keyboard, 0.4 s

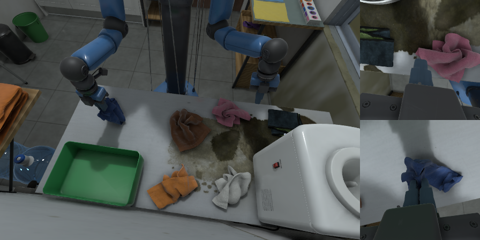R -320 618 378, 0 100 0, -97 0 26, 7. L 348 587 402, 15 97 -20, -93 20 29, 0. Base. Camera 1540, 2 89 46, 100 -2 0

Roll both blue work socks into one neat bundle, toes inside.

R> a20 r19 w4 q5 x1
